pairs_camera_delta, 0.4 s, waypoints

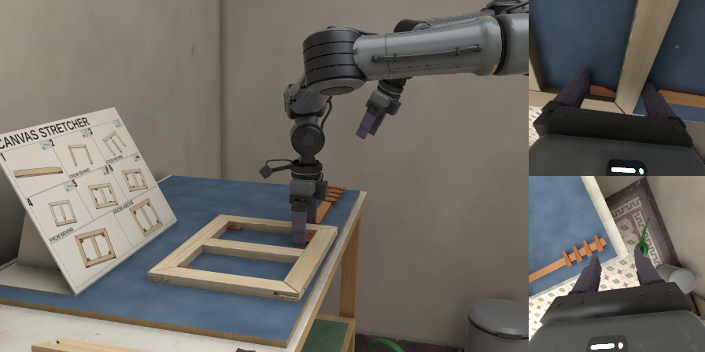R 285 -124 1667, -37 82 44, 52 -20 83, 60. L 88 121 1318, -1 97 24, 29 -23 93, 94. Base. Camera 460, 1 -97 -24

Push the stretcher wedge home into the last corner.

R: position x=+0 y=+0 z=+0 | L: position x=+8 y=+1 z=-3 rotation rx=-0.1 ry=+0.3 rz=-0.1 | base forward=+0 left=+0 turn_left=+0.0
